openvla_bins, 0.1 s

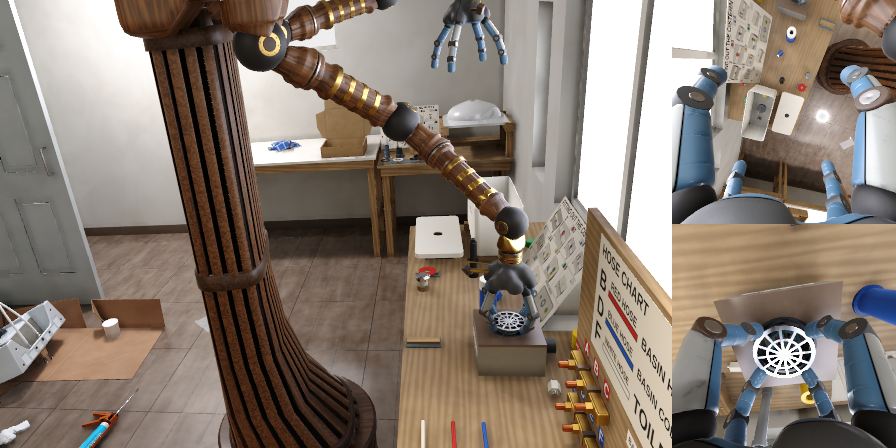R 466 257 1432, 10 92 38, 88 -26 40, 86, tips 0 -53 178, 53 0 178, 0 53 179, -53 0 179. L 396 -489 1591, 13 92 36, -60 36 -71, 195, tips 0 110 179, 110 0 179, 0 -110 179, -110 0 179. Base. Camera 952, -10 -92 -38

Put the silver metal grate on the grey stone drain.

128 128 128 128 128 128 93 128 128 128 128 128 128 128 128 128 128 128 128 128 128 128 128 128 128 255 128 128 128 128 128 128 128 128 128 128 128 128 128 128 128
